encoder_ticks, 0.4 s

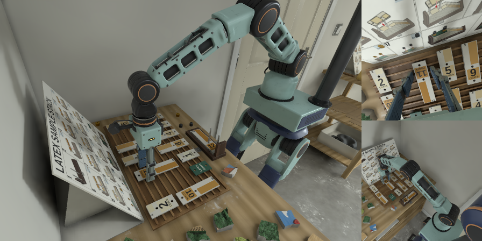R joints -11 56 -16 69 16 56 -6, 654 23 39, 0 0 -100, -3 -100 0, 55. Torso joints 398. Base. Camera 832 460 533, -47 -69 -55, -85 52 7
1922,2690,1863,2835,2235,2690,1983,55,398,0,0,2048

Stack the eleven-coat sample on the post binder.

1922,2692,1864,2835,2235,2688,1983,32,398,0,0,2048
